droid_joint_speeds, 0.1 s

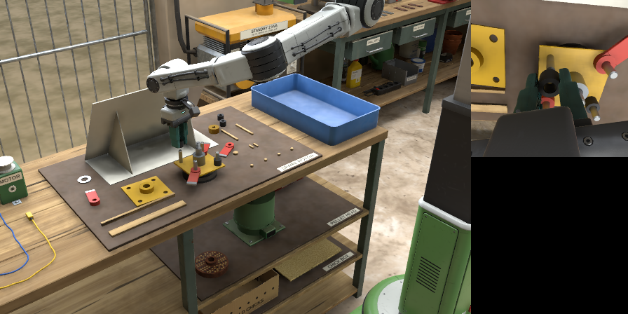R joints -98 80 107 75 -85 -71 5, 618 446 126, 0 0 -100, 26 -97 0, 24. Torso joints 581. Base. Camera -629 1198 903, 68 -53 -50, -62 -78 -1

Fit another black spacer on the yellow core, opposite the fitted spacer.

[0.01, 0.00, 0.02, 0.00, 0.00, 0.02, -0.01, 0.86, -0.001, 0.000, 0.000, 0.00]
